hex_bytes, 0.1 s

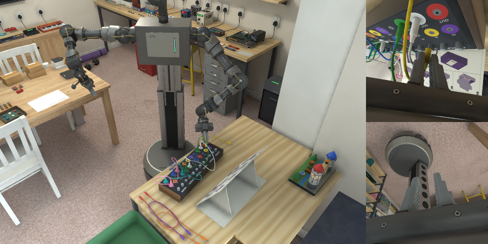R -658 1079 1717, 22 95 22, -73 1 68, 24. L 124 1204 1322, 8 65 -75, 99 2 13, 10. Base. Camera 2115, -1 62 79, 100 2 0

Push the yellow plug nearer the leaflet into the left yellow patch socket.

800800800800800800C8D8147FC8148027F37FBFFF800800800
